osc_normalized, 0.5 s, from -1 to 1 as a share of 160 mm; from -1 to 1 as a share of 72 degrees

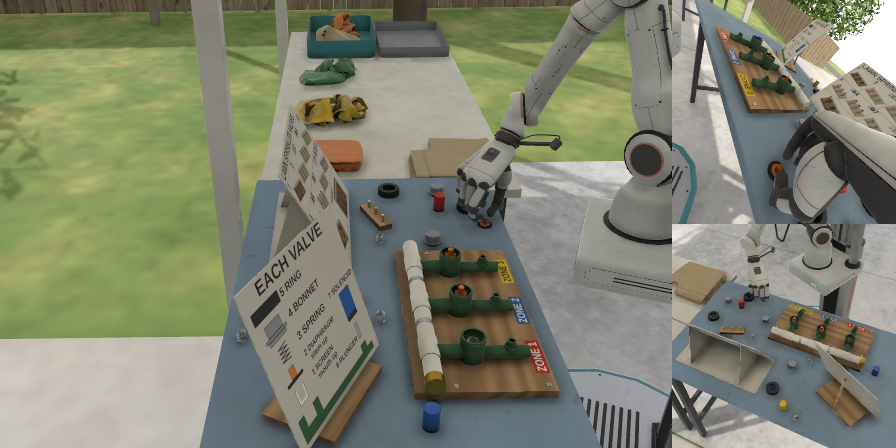R 420 -40 868, 2 6 -100, 45 89 6, 10, tips 24 44 155, 25 89 157, 9 62 105, -14 57 94, -30 55 85. Base. Camera 192 1454 1723, 34 -79 -51, -92 -38 -1

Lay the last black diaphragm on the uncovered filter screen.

[0.000, -0.003, -0.016, 0.000, 0.000, 0.000, 0.92, 0.000, 0.037, 0.000, 0.000, -0.032, 0.000, 0.000, 0.000, 0.000, 0.000, 0.000, 0.000, 0.000, 0.000, 0.000, 0.000, 0.000, 0.000]
